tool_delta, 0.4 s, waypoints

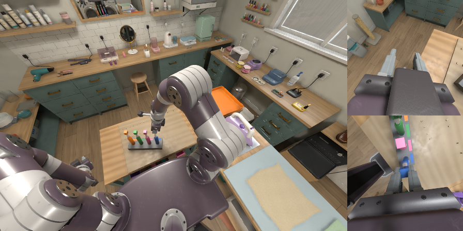R -115 627 343, -21 98 0, -3 0 100, 19. L -509 650 158, -68 57 47, 67 22 71, 44. Base. Camera 867, 0 81 59, 100 0 0

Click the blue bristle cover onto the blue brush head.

R495500523500500500492 B500500500
